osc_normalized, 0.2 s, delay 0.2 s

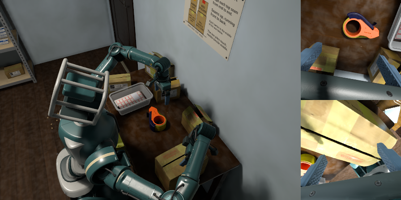R 392 -268 970, -24 20 -95, -65 -76 1, 100. L 441 65 1027, 0 0 -100, 0 100 0, 110. Base. Camera 43 -683 1895, 28 63 -73, 91 -42 -2

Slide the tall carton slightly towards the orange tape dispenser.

[0.003, 0.020, -0.076, 0.000, 0.000, 0.000, -0.82, 0.000, 0.000, 0.000, 0.000, 0.000, 0.000, -1.00, 0.000, 0.000, 0.000]
